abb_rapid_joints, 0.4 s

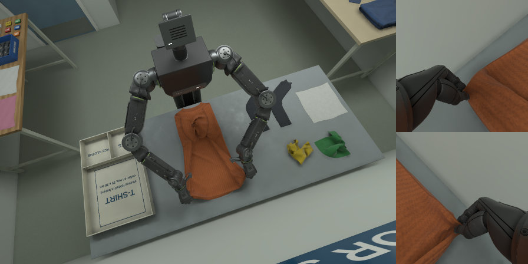R joints 69 34 -99 69 39 -33 61, 657 -194 53, 10 1 -99, 99 12 10, 0, tips 12 28 105, 18 40 105, 4 42 106, -10 39 102, -24 40 92. L joints 68 34 -99 77 28 -48 81, 637 181 55, 10 1 -99, -99 -11 -10, 0, tips 12 -31 105, 18 -43 106, 3 -44 106, -11 -38 102, -24 -40 92. Torso joints 792. Base. Camera 700 -72 1187, -35 5 -93, 30 95 -7
T_ROB_R: MoveAbsJ [69.1,34.3,-99.4,69.1,38.9,-32.7,60.9], vmax, fine, tool0;
T_ROB_R: g_MoveTo 0.0;
T_ROB_R: Set_thumb [12.1,28.3,104.9];
T_ROB_R: Set_index [18.0,39.8,104.8];
T_ROB_R: Set_middle [3.7,41.9,105.9];
T_ROB_R: Set_ring [-10.4,38.6,102.5];
T_ROB_R: Set_little [-23.5,39.7,91.5];
T_ROB_L: MoveAbsJ [68.3,33.6,-99.1,76.6,28.4,-48.1,81.4], vmax, fine, tool0;
T_ROB_L: g_MoveTo 0.0;
T_ROB_L: Set_thumb [12.3,-31.2,104.9];
T_ROB_L: Set_index [17.7,-43.4,105.9];
T_ROB_L: Set_middle [3.3,-44.1,106.3];
T_ROB_L: Set_ring [-10.8,-38.1,102.4];
T_ROB_L: Set_little [-23.6,-39.8,91.6];
Set_torso [792.5];
Set_base [0.0,0.0,0.0];

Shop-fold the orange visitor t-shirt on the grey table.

T_ROB_R: MoveAbsJ [70.0,33.5,-98.9,71.0,37.9,-29.8,58.1], vmax, fine, tool0;
T_ROB_R: Set_thumb [19.9,71.7,76.4];
T_ROB_R: Set_index [14.2,16.1,89.5];
T_ROB_R: Set_middle [4.2,28.9,98.1];
T_ROB_R: Set_ring [-10.4,38.5,102.4];
T_ROB_R: Set_little [-23.4,39.6,91.5];
T_ROB_L: MoveAbsJ [70.3,33.3,-100.1,76.0,29.1,-37.9,72.1], vmax, fine, tool0;
T_ROB_L: g_MoveTo 0.4;
T_ROB_L: Set_thumb [19.4,-74.5,75.4];
T_ROB_L: Set_index [14.8,-18.6,91.9];
T_ROB_L: Set_middle [4.1,-29.9,98.0];
T_ROB_L: Set_little [-23.4,-40.5,91.6];
Set_base [-0.2,0.0,0.0];
